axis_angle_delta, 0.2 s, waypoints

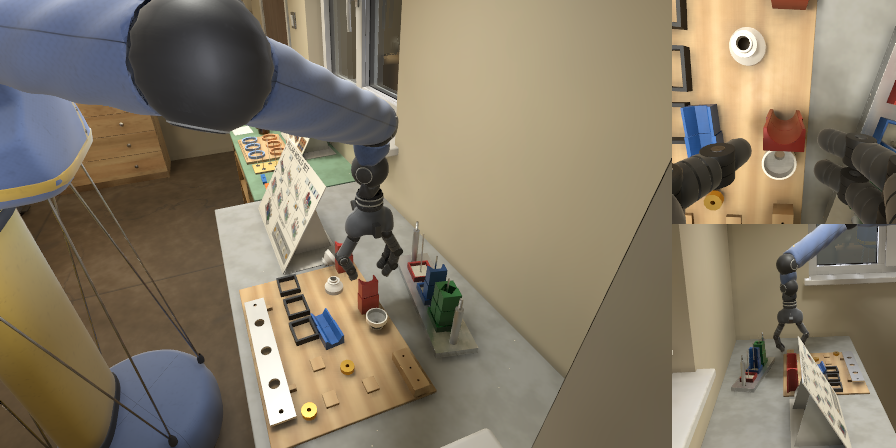R 756 -374 885, 0 -1 -100, 100 -3 0, 56, tips 0 -40 176, 15 39 178, -15 39 178. Base. Camera 462 -1011 1471, 27 79 -54, 94 -34 -4

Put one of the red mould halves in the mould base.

position: 0.0 0.1 -0.7; rotation: 0.11 0.10 0.99 0.5; gripper: 5.7; thumb: 0.0 -0.1 0.0; index: 0.0 -0.1 0.0; middle: 0.0 0.0 0.0
base: 0.0 0.0 0.0
